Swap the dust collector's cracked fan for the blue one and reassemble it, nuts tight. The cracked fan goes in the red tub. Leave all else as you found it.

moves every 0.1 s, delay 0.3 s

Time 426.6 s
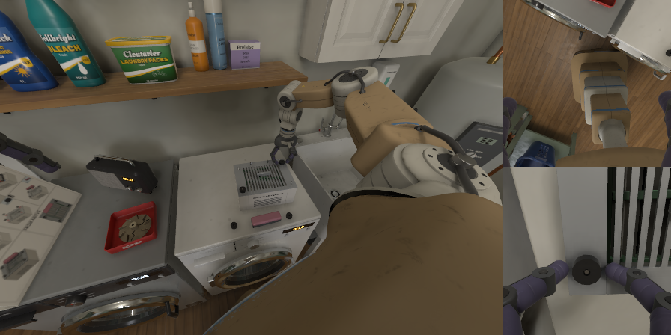C544 R536629394499600500402499479033t500475646i500524646e562537351 L416539280500600500571500571126t500575646i500426647e437477217 E455544

R501498498500440499500e495503501
R500497498501442500500
R500498498500442500500
R500498498500441500500e495501501
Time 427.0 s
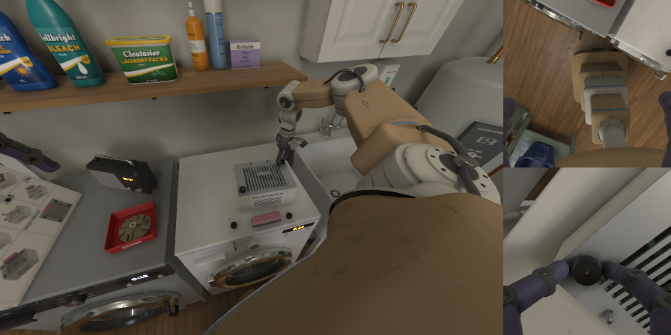C544 R536629394500600500456500410033t500475646i500524646e562536351 L416539280500600500571500571126t500575646i500426647e437477217 E455544

R500498498500440500500
R501499498501441500500e499505500
R500498498501441500500
R501498497500441500500
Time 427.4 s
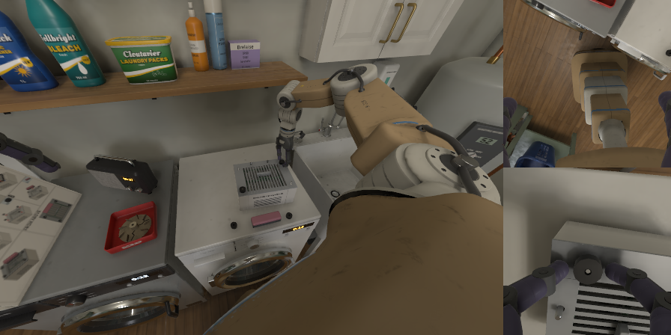C544 R536629394500600500540500408033t500475646i500524646e561535351 L416539280500600500571500571126t500575646i500426647e437477217 E455544

R500498498500440500500e496501502
R499498498501441500500
R500498498501444500500
R500497498500466500500
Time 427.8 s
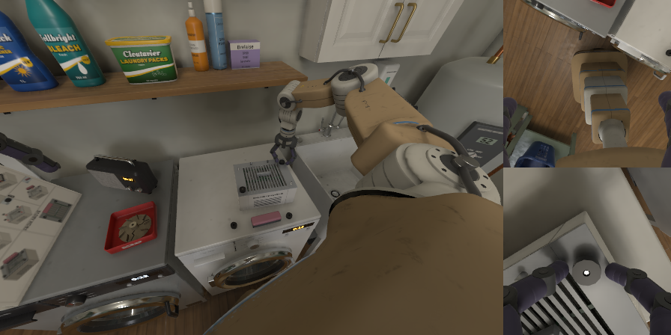C544 R536629394500600500596500473033t500475646i500524646e562535351 L416539280500600500571500571126t500575646i500426647e437477217 E455544

R501498498500487500500
hold
hold
R500498498t500505500i500496500
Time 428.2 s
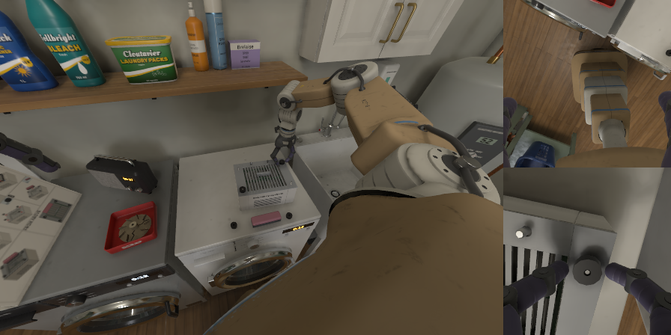C544 R536629394500600500593500536033t500475646i500524646e562535351 L416539280500600500571500571126t500575646i500426647e437477217 E455544

R500497498
hold
Rt500505500i500496500
Rt500505500i500496500
R500498498500504499500t500499500
